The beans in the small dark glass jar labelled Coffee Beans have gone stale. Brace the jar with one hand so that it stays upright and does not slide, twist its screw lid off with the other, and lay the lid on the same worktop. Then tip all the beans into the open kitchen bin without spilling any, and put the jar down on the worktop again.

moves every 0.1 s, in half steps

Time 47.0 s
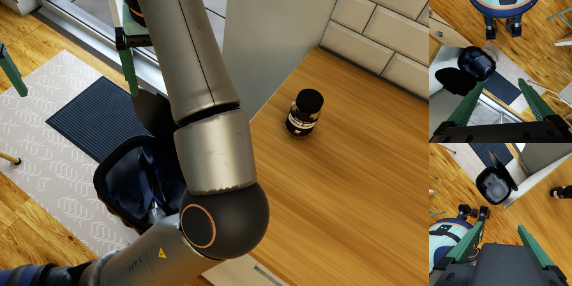C558 R488607342500600501599500515080e508581282 L410629353499600500401499486080e359600315

hold
R509504504500514500500e507506503 L510506498501500494500
R524512510503536499500e515512505 L522516494499500482500e472502505
R538522519503560499500 L535526494498500471500e454512510
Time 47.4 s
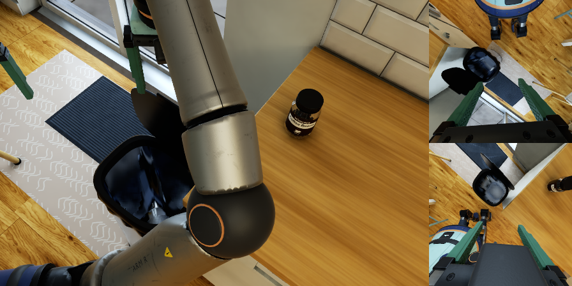C558 R491609343501600502600499496080e509583282 L413631352508600500401508486080e356601315

R546530524503580497500 L546532490495498461500e444530519
R554534530505592498500 L553536488492496453500e439546526
R563536532507594499500 L553534488489492451500
R568538534509594500500e514512502 L551532487483490453500
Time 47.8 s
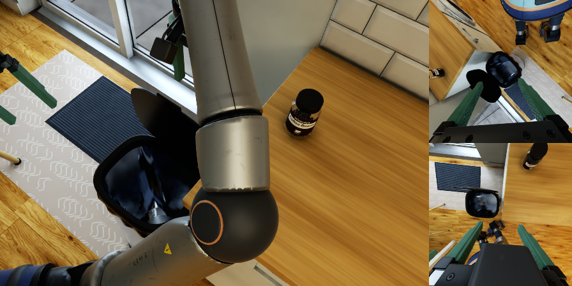C558 R504617350504600505575500433080e510583281 L425639350541591495410540480080e343610320

R568540534509594500500e520518509 L552532486481488454500
R568540534509594500500 L551530487478486455500
R568540534510594502500 L549528489475484456500
R566538533512594503500e518518514 L547530488471482457500
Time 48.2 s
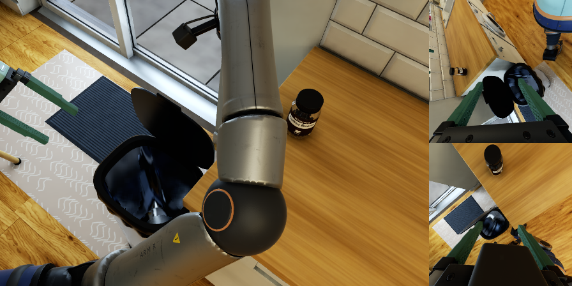C558 R519625357507599508512507401080e513586283 L436646347570571488431562462080e335625324

R568540534512594503500e517520516 L548530490468480458500
R568540534514594504500 L550530491466478457500
R566538533514594504500 L548528490464476458500
R566538533515594506500 L547530492459472460500
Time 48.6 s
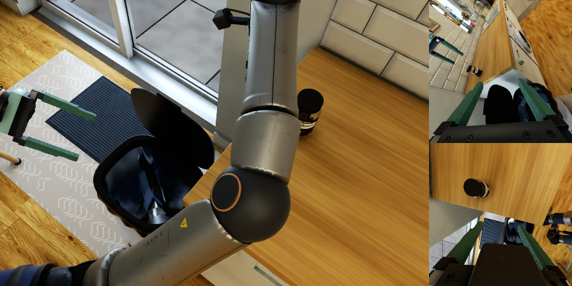C558 R532633364510599512451515414080e515589288 L445652345589545487457567439080e330644324

R567540536515594506500 L551534494454468460500
R568540534516594507500 L552536496451464463500
R568538534516594509500 L551536498446462463500
R563534532516586509500 L547534497448462469500
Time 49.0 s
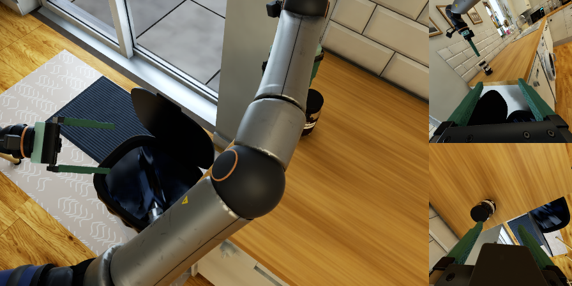C558 R547642371513598515406517470080e516593296 L457659343599514501494545411080e330659322

R552530527514574508500 L544530495453466473500e526432520
R545526522514568508500 L536526498456468476500e541424522
R543526521516574509500 L528530506460468482500e550460515
R542526523517584512500 L525530507464470487500
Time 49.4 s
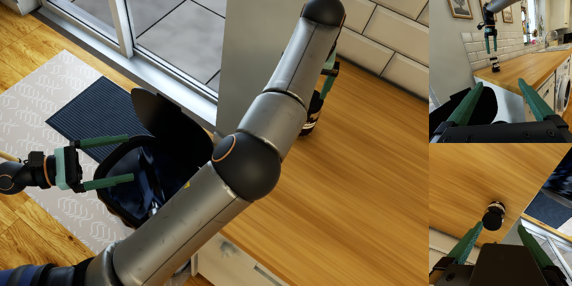C558 R559649377516597518407509535080e516597303 L466667343597500525525507404080e337648326

R538520519515576511500 L516520503477480492500
R529514513511556509500 L506506501492492499500
R516508507507532505500 L500498500
R505504504502514501500
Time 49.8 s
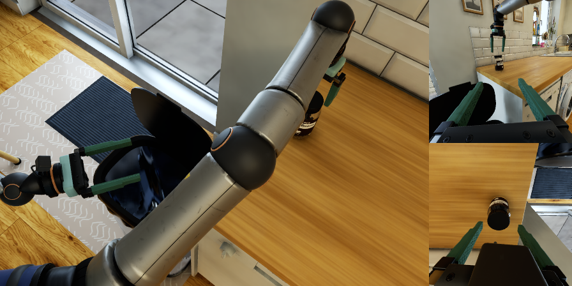C558 R564652380517597519425500566080e516602308 L467668343595500531531500405080e342647327

hold
R500500500
hold
hold
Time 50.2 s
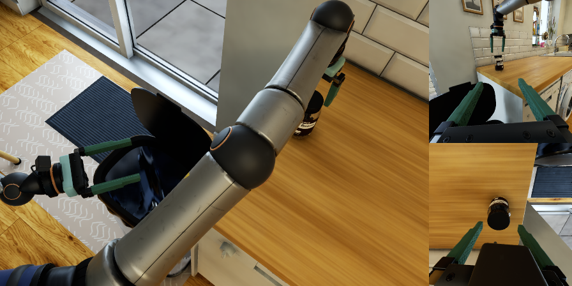C558 R564652380517597519425500567080e516602309 L467668343595500531531500405080e342647327

R504518500
R507536499
R510544502
R508536506
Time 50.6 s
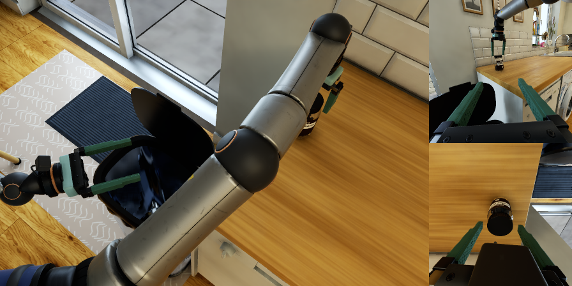C558 R566659380517597519425500566080e517604308 L467668343595500531531500405080e342647327

R503522503
hold
L500500500
hold
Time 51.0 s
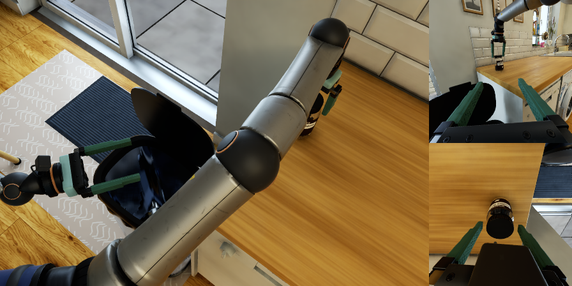C558 R566661380517597519425500566080e518604308 L467668343595500531531500405080e342647327

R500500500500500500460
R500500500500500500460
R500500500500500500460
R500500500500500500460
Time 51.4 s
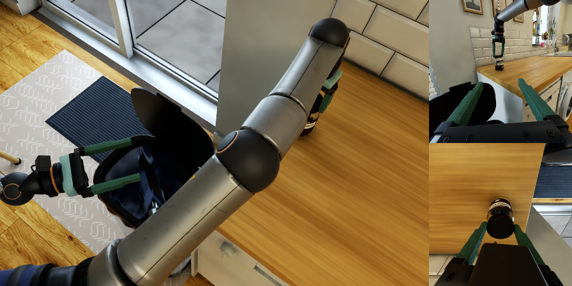C558 R566661380517597519425500566061e518604308 L467668343595500531531500405080e342647327

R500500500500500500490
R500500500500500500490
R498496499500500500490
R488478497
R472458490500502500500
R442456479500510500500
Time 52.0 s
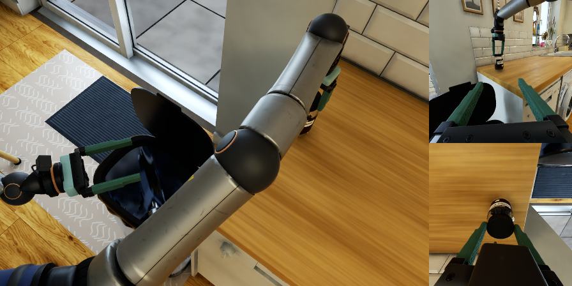C558 R564657380517597519426500567062e517601306 L467668343595500531531500405080e342647327

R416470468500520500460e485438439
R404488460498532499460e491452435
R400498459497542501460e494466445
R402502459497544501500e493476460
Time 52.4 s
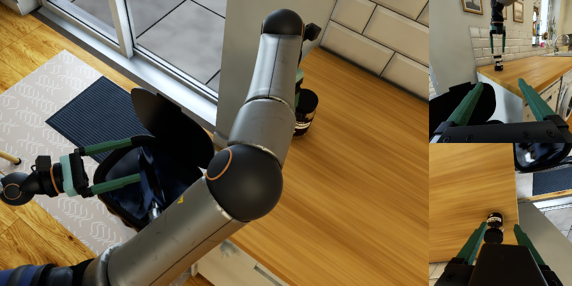C558 R546653373521596516439500579061e514590293 L467668343595500531531500405080e342647327

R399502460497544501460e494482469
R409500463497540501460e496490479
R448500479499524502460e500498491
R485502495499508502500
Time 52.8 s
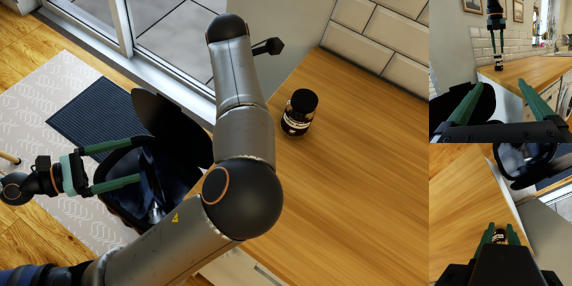C558 R526653365525596509466500594023e513587288 L467668343595500531531500405080e342647327

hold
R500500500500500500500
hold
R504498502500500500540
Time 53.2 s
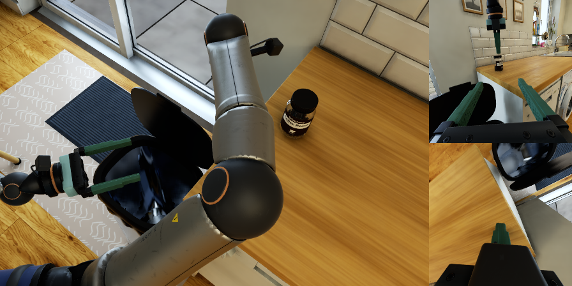C558 R526653365525596509467500594000e513587288 L467668343595500531531500405080e342647327

R520498509500500500540e515514506
R540498518500500500540e524528515
R560500526500500500540e521530527
R575498533500500500540
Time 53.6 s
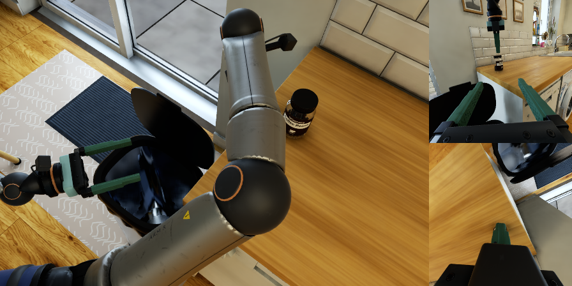C558 R532652367525596509467500594000e517592291 L467668343595500531531500405080e342647327

R582496536500500500540
R584496537500500500540
R577496534500500500540
R566496529500502500540
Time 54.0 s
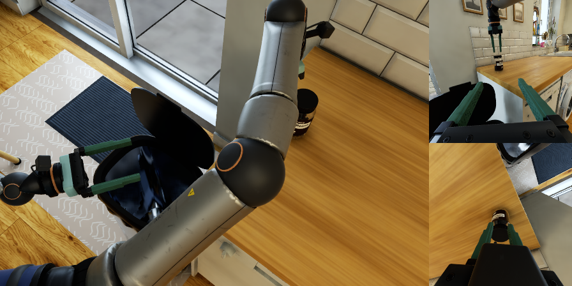C558 R552651376524597508467501594036e517598302 L467668343595500531531500405080e342647327

R552496525503502499540
R538496519503500499535
R521498511
R509498504
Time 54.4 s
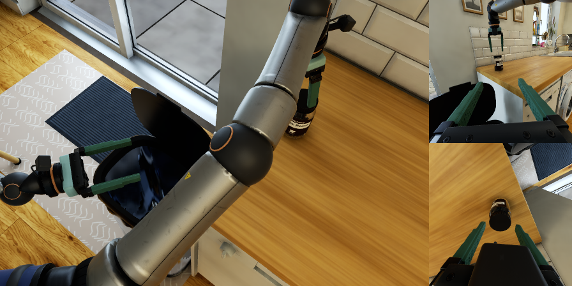C558 R560651380524597508468500595072e515604311 L467668343595500531531500405080e342647327

hold
hold
hold
R505522502
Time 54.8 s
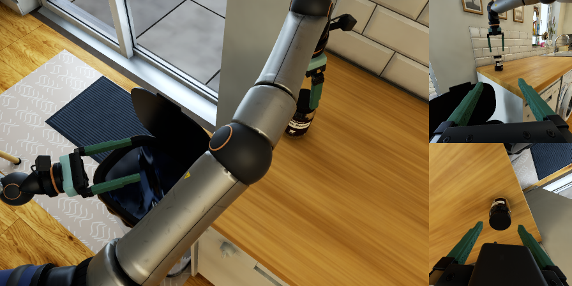C558 R561651380524597509468500595080e515604311 L467668343595500531531500405080e342647327

R511542505
R514550504
R512542503
R507526503
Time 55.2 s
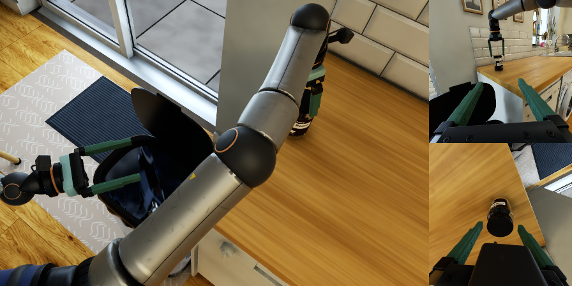C558 R563660380524597508468500595080e517607311 L467668343595500531531500405080e342647327

hold
hold
hold
R500500500500500500460
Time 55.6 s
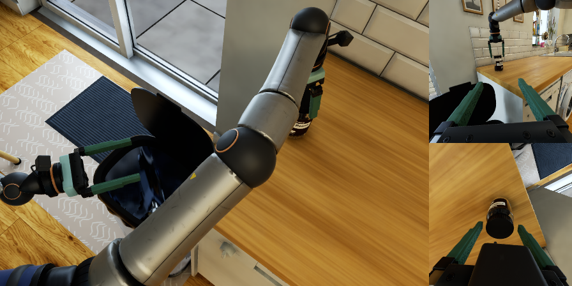C558 R563661381524597509468500595080e517607312 L467668343595500531531500405080e342647327

R500500500500500500460
R500500500500500500460
R500500500500500500460
R500500500500500500460
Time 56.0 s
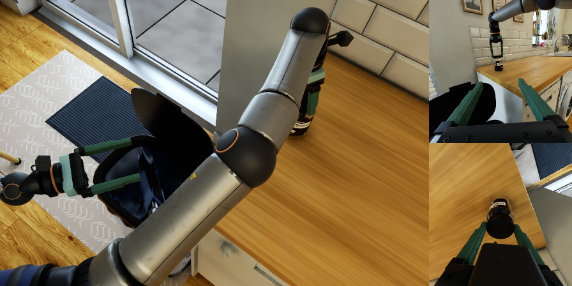C558 R563661381524597509468500595061e517607312 L467668343595500531531500405080e342647327

R500500500500500500490
R500496500500500500490
R500490500500500500490
R500482500
R497470501
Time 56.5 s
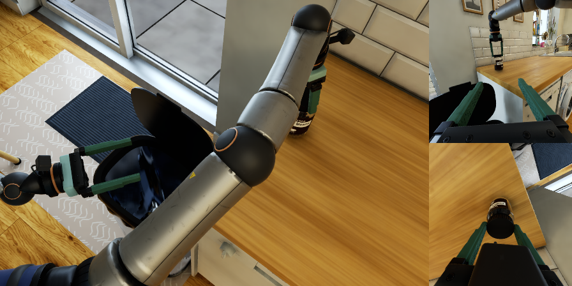C558 R564659381524597508468500595060e517607312 L467668343595500531531500405080e342647327

R499472502
R500484500
hold
hold
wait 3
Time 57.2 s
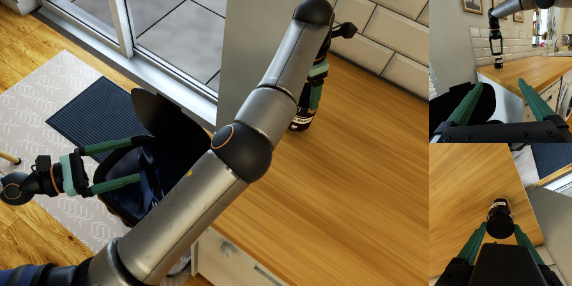C558 R564656381524597508468500595060e516607313 L467668343595500531531500405080e342647327

R476492490500506500500
R448486479500510500500
R428482471500516500500
R418486464498520499500
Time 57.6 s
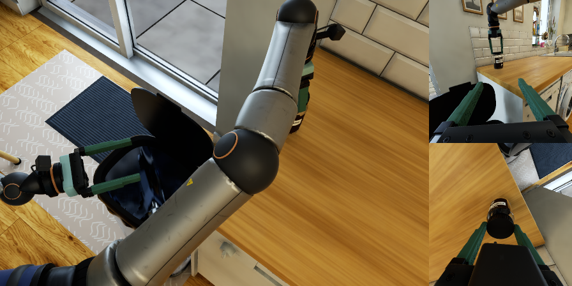C558 R554654377525597507475499597060e516599305 L467668343595500531531500405080e342647327

R410490461498522499500
R408494460497522501500e497472462
R408496462497522501500e510492467
R411498463499522502500e509496475
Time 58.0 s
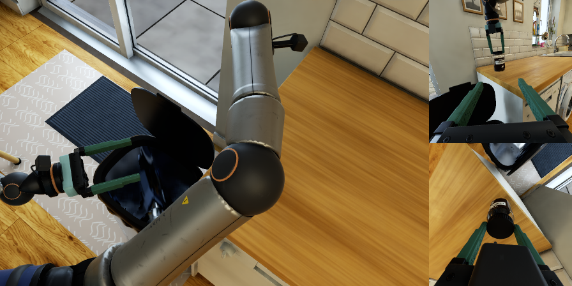C558 R534653369526596502491500600060e516593296 L467668343595500531531500405080e342647327

R411498463499522502500e504494482
R408496462498522499500e499492488
R409498463498522499500e496494494
R409498464499522502500e494494499
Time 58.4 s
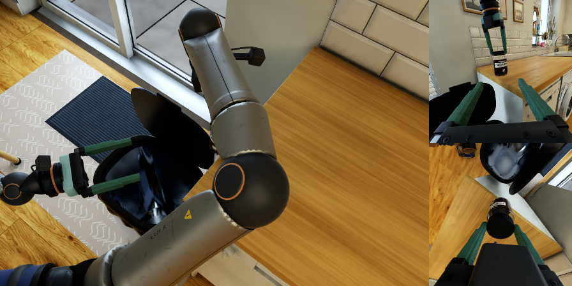C558 R517653362527596499506500600060e516591292 L467668343595500531531500405080e342647327

R409498464499522502500e492496503
R411496463500522500500e488494508
R417498466498524499500e484490511
R424498469497522501500e486492516
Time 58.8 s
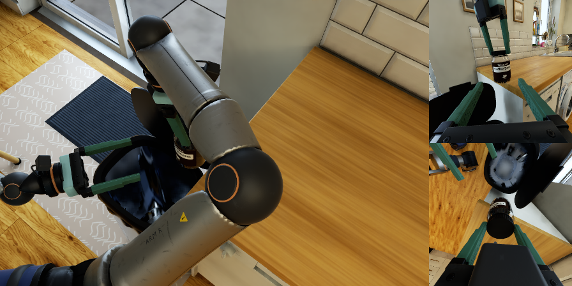C558 R497653354526596495522499597060e513589293 L467668343595500531531500405080e342647327

R439498475499518502500e488494512
R457498483499514502500
R476498490
R490498498500502500500
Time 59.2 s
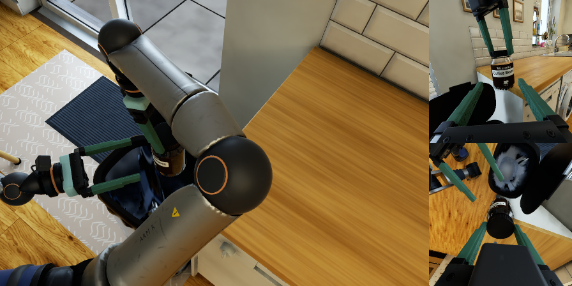C558 R485653349524597491534500594060e511588295 L467668343595500531531500405080e342647327

hold
hold
hold
L519500502
